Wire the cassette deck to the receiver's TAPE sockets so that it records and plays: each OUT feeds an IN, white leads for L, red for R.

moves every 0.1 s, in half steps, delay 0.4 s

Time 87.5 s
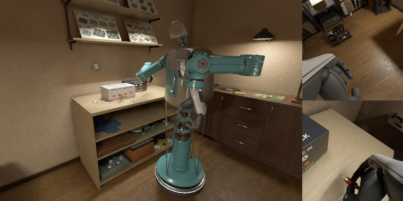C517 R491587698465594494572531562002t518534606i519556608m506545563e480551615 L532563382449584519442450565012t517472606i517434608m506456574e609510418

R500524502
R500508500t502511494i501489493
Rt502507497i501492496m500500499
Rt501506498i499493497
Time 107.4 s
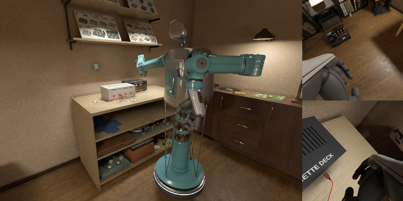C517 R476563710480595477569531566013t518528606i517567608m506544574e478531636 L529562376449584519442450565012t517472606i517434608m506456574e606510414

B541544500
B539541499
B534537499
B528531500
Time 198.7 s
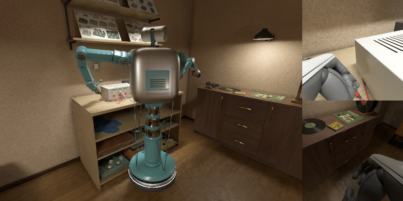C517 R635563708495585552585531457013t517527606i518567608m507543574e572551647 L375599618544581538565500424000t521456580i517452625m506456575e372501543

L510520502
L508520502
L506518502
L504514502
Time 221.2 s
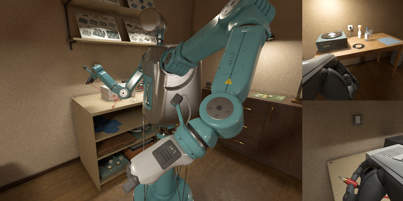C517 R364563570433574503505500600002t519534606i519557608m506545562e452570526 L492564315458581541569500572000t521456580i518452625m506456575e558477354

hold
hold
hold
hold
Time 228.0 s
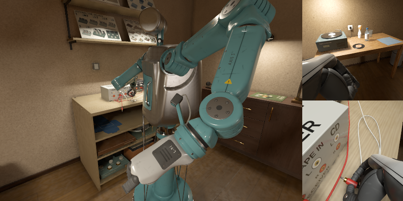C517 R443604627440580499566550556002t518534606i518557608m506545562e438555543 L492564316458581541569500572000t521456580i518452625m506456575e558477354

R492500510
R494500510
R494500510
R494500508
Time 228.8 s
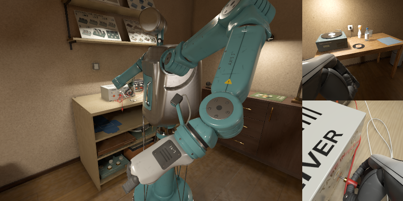C517 R437605635439579500565550557002t518534606i518557608m506545562e438554548 L492564315458581541569500572000t521456580i518452625m506456575e559477354

R496500502t502514493i503486492
R492500506t502515492i502484490
R488500507t502516491
R488500509
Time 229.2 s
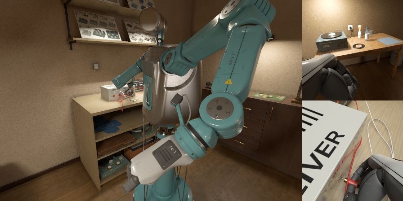C517 R437605635439579500565550557001t517535606i518556608m506545562e438554548 L492564315458581541569500572000t521456580i518452625m506456575e559477354

R487500511i502484490
R487500511
R485500511
R485500513
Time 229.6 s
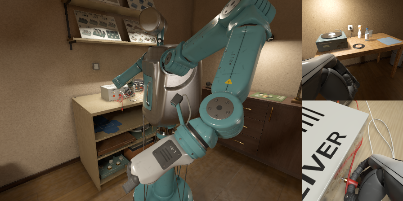C517 R436605636439580500566550557000t517535606i520556608m506545562e438553549 L492564315458581541569500572000t521456580i518452625m506456575e558477354

hold
hold
hold
hold
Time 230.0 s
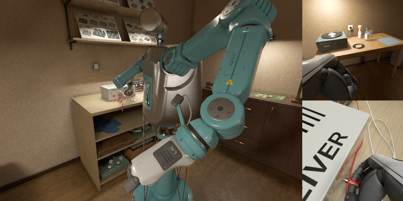C517 R436605637439580501566550556000t516536605i519556608m506545562e438553550 L492564315458581541569500572000t521456580i518452625m506456575e559477354

hold
R485500511
hold
hold
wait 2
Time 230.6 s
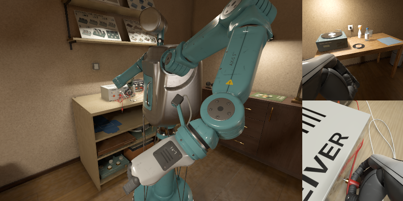C517 R435605637439580501566550556000t515536605i519556608m506545562e438553550 L492564315458581541569500572000t521456580i518452625m506456575e559477354

hold
hold
hold
hold
R485500511
hold
R485500513
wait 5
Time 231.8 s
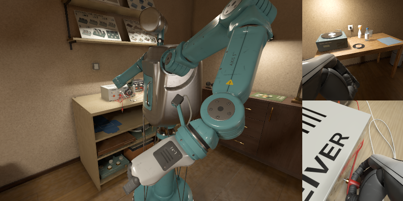C517 R435605637439579501566550556000t514536605i519556608m506545562e438553550 L492564315458581541569500572000t521456580i518452625m506456575e559477354

R485500513
hold
R483500513
hold
hold
hold
hold
R483500513
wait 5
R483500515
hold
R485500513
hold
R483500513
hold
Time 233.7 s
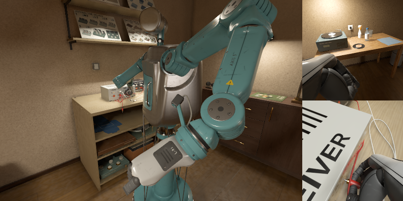C517 R435605637439579501566550556000t513536604i519556608m506545562e438553550 L492564315458581541569500572000t521456580i518452625m506456575e559477354

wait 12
R483500513
R481500513
hold
hold
R483500511
hold
R481500511
hold
hold
R483502511
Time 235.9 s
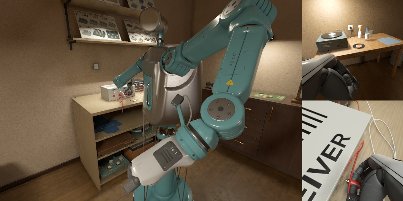C517 R435605637439580501566550556000t513536604i519556608m506545562e438553550 L492564315458581541569500572000t521456580i518452625m506456575e559477354

hold
hold
hold
R483500511
R481500511
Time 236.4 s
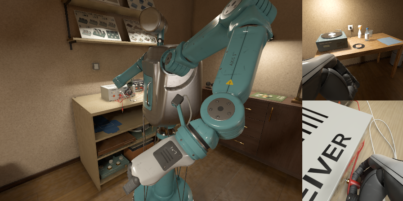C517 R435605638439580501566550556000t513536604i519556608m506545562e438553550 L492564315458581541569500572000t521456580i518452625m506456575e559477354

R481498511
hold
R488500509
R485500511
R485502513
hold
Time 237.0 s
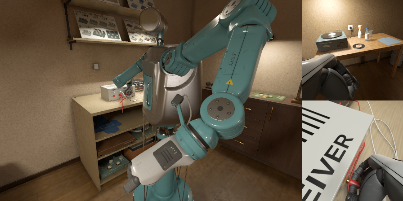C517 R434604638439580501566550556000t514536604i519557608m506545562e438553551 L492564315458581541569500572000t521456580i518452625m506456575e558477354

R485502513
R483502513
hold
hold
hold
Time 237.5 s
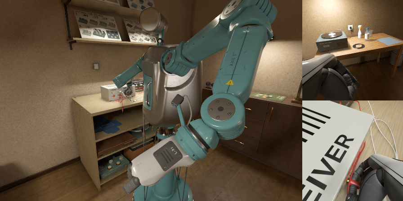C517 R434605638439580501566550556000t514536604i519556608m506545562e438553551 L492564315458581541569500572000t521456580i518452625m506456575e559477354

hold
hold
R485502511
R488502507
R492502502
R496502498
R496502498
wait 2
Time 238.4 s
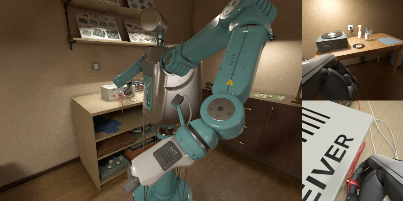C517 R434605638439579501566550556000t514536604i519557608m506545562e438553550 L492564315458581541569500572000t521456580i518452625m506456575e558477354

R496500500
R498500498
hold
R498502496
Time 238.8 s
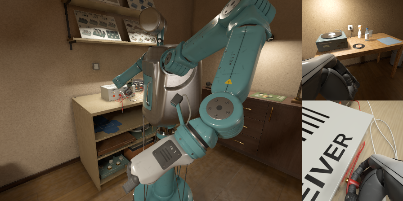C517 R434605638439579501566550557000t516536605i519556608m506545562e438553550 L492564315458581541569500572000t521456580i518452625m506456575e558477354

hold
hold
hold
Lt499500508i498491502
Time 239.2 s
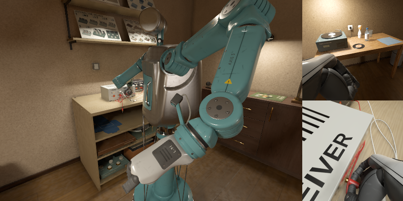C517 R434605637439579501566550557000t516536605i519557608m506545562e438553550 L492564316458581541569500572000t521456580i518452625m506456575e559477354

Lt498507527i497472504
Lt495530543i497457503
Lt495553535i499449498
Lt496550518
Lt499530502
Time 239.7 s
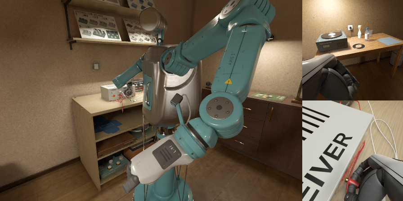C517 R434605637439579501565550557000t517536605i519557608m506545562e438553550 L492564316458581541569500572000t521456584i517449625m506456575e558477354

Lt499512498
Lt500504499i500496499
hold
Lt500492501i500506501
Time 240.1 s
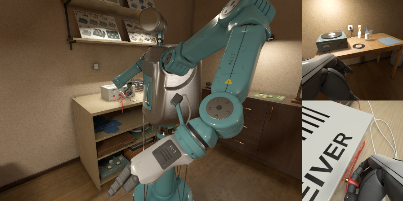C517 R434605637439579501565550557000t517536605i519557608m506545562e438553550 L492564316458581541569500572062t515506625i515400625m506456575e558477354

R498500500 Lt500489501i500511501
Rt503514493i503485490m500500501 Lt500488501i500513501
Rt502507497i501493495m500499505 Lt500490498i500512493
Rt501497502i499504499m500499509 Lt500490492i500512487
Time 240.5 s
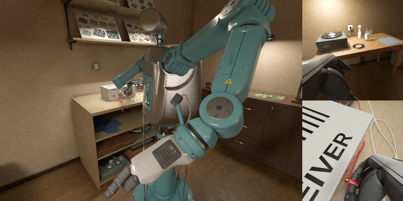C517 R434605637439579501565550557000t517536605i519557608m506545562e438553550 L492564316458581541569500572071t515512623i515395624m506456575e558477354

Rt501494501i499509500m500499507 Lt500488485i501512483
Rt502493502i499509500 Lt501489484i501510488
Rt501493501i499507500m500500502 Lt501490488i501510494
Ri500502500m500500503 Lt501488495i501510499
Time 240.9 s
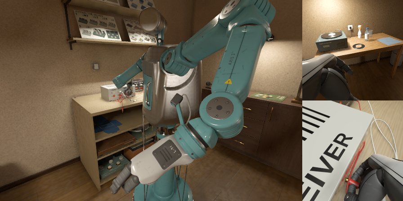C517 R434604637439579500565550557001t516535605i518558608m506544567e438553550 L492564315458581541569500572044t515495623i516415620m506456575e559477354

Rm500500503 Lt501490498i501505500
Ri500499500m500500504 Lt500496500i500505500
Ri500499500m500501505
R504498498t499500500 Lt500501500
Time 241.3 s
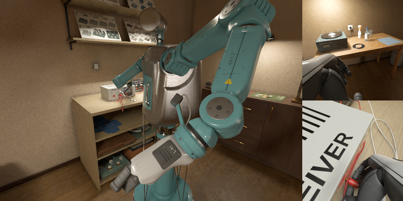C517 R434605637439579500565550557012t518528607i517567608m506543571e438553550 L492564315458581541569500572026t517483607i517426608m506456575e559477354

R514488495t499501500m500501504 Lt500499500i500501500
R522476491 Lt500497500
R527464489t500501500m500500499 Lt500500499i500502499m500500499
R525448489m500500498 Lt500497498i501505498m501500498
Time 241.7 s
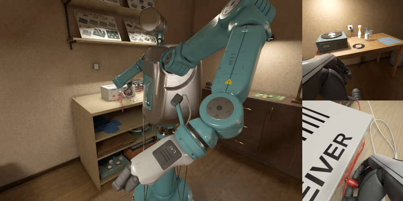C517 R435604637439579501565550557013t518527607i517566608m506544575e438553550 L492564315458581541569500572017t517477607i517432608m506457575e559477354

R519428489 Lt500500499i500501500m501500500
R513412489i500501500 Lt500497499i500502499m500500499
R511404486 Lt500499501i499498501m500500501
R511402488t500499500
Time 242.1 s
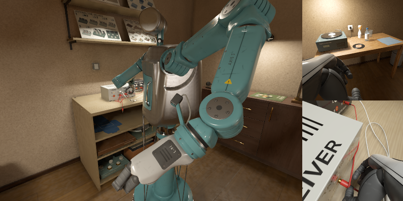C517 R439597635439579501565550557012t517528607i518566608m506544576e437552549 L492564315458581541569500572015t517475606i517434607m506457574e559477354

R511408488 Li500498501
R508422490
R506442492
R504466496
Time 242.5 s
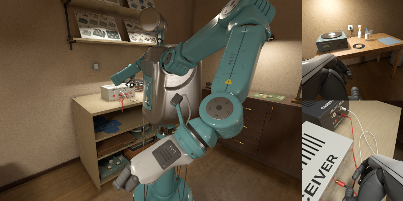C517 R442577632439579501566549557013t517528607i518567608m506544575e433546551 L492564315458581541569500572012t517473606i517434607m506457574e559477354

R502486498
hold
R500500500
hold
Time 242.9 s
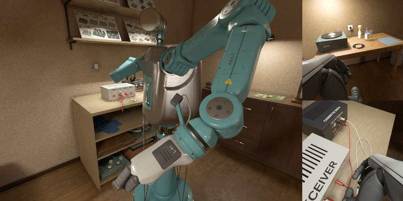C517 R444564631439579501566550557013t517527607i518567608m506544575e432541554 L492564315458581541569500572013t517473606i518433608m506457574e559477354

B500498498
B498493492
B495485483
B492476473
B489467464
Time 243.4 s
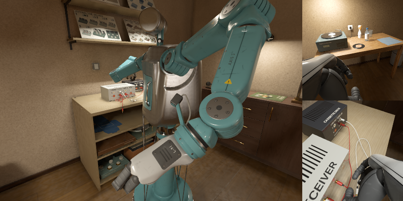C517 R444563631439579501566550557013t517527607i518567608m506544575e432541554 L492564316458581541569500572013t517473606i518433608m506457574e558477354

B486460456
B483455449
B481450442
B480445437
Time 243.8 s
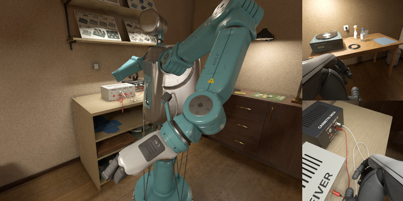C517 R454563644439579505569550553013t517527607i518567608m506544575e439541572 L482564326460581544574499568013t517473606i518433608m506457574e549477363

B478441433
B477439431
B476438429
B476437428
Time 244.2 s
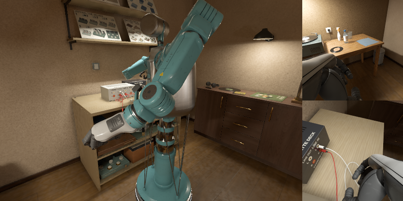C517 R480563672441579513576550542013t517527607i518567608m506544575e453541599 L463564353467581549583499556013t517473606i518433608m506457574e536477378

B477438429
B478441432
B479444436
B480448440
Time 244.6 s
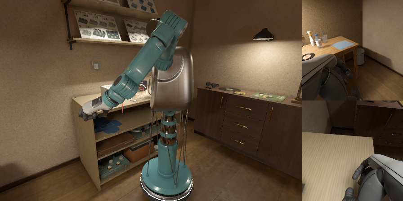C517 R527563706445579525583550525013t517527607i518567608m506544575e484541641 L441564399479581555593499537013t517473606i518433608m506457574e518477407

B482453446
B485459453
B488465461
B491473469
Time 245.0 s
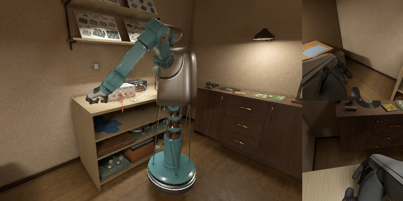C517 R585563731452579538587550505013t517527607i518567608m506544575e533541681 L429564453492581558599499514013t517473606i518433608m506457574e505477446

B494481478
B497489488
hold
hold
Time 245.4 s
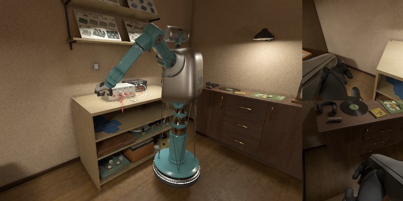C517 R619564739457579543586550494013t517527607i518567608m506544575e556541693 L429564483499581559600500502013t517473606i518433608m506457574e503477462

hold
hold
hold
hold
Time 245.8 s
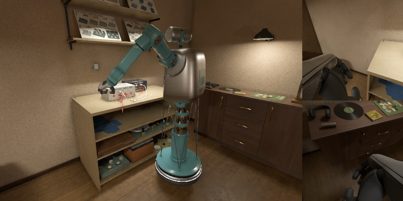C517 R631564740459579545586550490013t517527607i518567608m506544575e565541698 L429564493502581559600500497013t517473606i518433608m506457574e503477469

L502504504500504500500
L505510516500510500500
L511518529498518500500
L518528543498528502500e490524494
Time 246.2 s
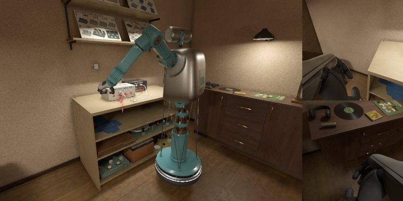C517 R630563740459579545586550490013t517527607i518567608m506544575e565541697 L429564493502581559600500497013t517473606i518433608m506457574e502477469

L524534553498536502500e490532490
L529540561498542502500e482536493
L537544570496550504500e478540495
L542548576496558508500e476548495
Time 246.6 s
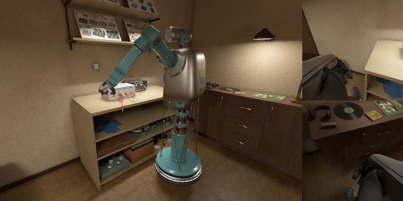C517 R630563740460579545586550490013t517527607i518567608m506544575e565541697 L431566496506581558600500490013t517473606i518433608m506457574e501478469

L546548578498564510500e472556497
L552552579497570512500e470558501
L554552577497574518500e468564504
L555552575497576522500e465564510
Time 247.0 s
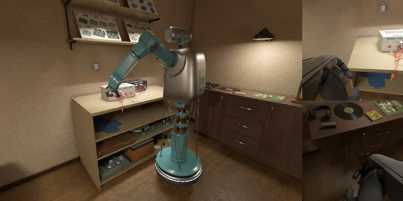C517 R630563740460579545586550490013t517527607i518567608m506544575e565541697 L439576510524583550589502455013t517473606i518433608m506457574e496488467

L551552570499576524500e465566514
L545554564499578528500
L533550562497578532500
L523550557496574536500
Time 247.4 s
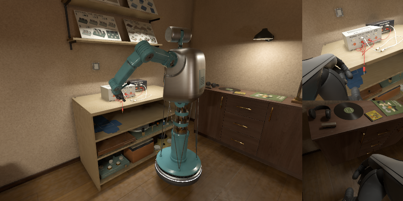C517 R630563740460579545586550490013t517527607i518567608m506544575e565541697 L449585524535587535560507420013t517473606i518433608m506457574e492498468

L511546557498572540500
L501542556498568542500
L489536558498562544500
L479530557498558546500
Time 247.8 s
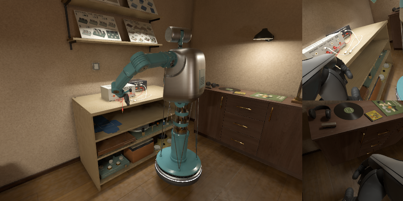C517 R630563740460579545586550490013t517527607i518567608m506544575e565541697 L459598539529595511498513401013t517473606i518433608m506457574e483517473

L471524557498552546500
L465516558498544544500e482548541
L463510556498538540500e486546539
L466504552498532538500e488536537
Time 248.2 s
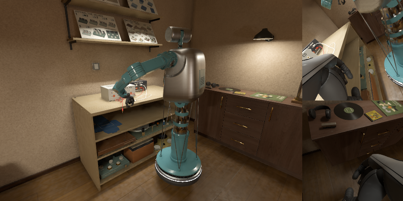C517 R630563740460579545586550490013t517527607i518567608m506544575e565541697 L457607551501600503448503414013t517473606i518433608m506457574e477529481

L466496548498526536500e488528535
L470494543499522530500e491524530
L474494537499516524500e493520524
L481494527499512520500e495514518
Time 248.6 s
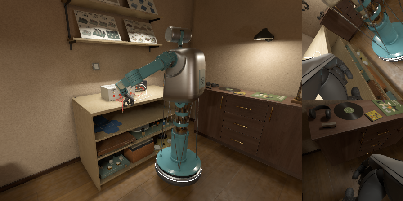C517 R630563740460579545586550490013t517527607i518567608m506544575e565541697 L450610562475597505428485433013t517473606i518433608m506457574e474536488

L487494517499508514500
L494496510
hold
hold
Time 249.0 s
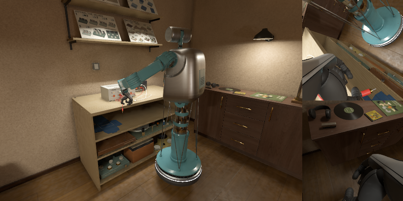C517 R630563740460579545586550490013t517527607i518567608m506544575e565541697 L442609573453588511423466447013t517473606i518433608m506457574e472542495

hold
hold
hold
L500500498
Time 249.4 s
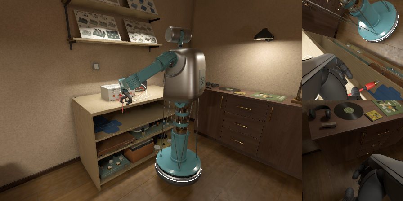C517 R630563740459579545586550490013t517527607i518567608m506544575e565541697 L441608574450586512423462449013t517473606i518433608m506457574e472543496

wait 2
L496514498502500502500
L492530496504500502500
L490540496504498502500
L490542496504498502500
L490534500504498502500
L490526502
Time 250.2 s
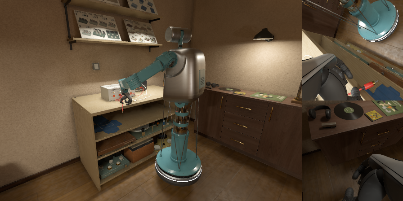C517 R630563740459579545586550490013t517527607i518567608m506544575e565541697 L440610574449585512423462448013t517473606i518433608m506457574e472543496

L490520502
L490520502
L490518504
L490514504
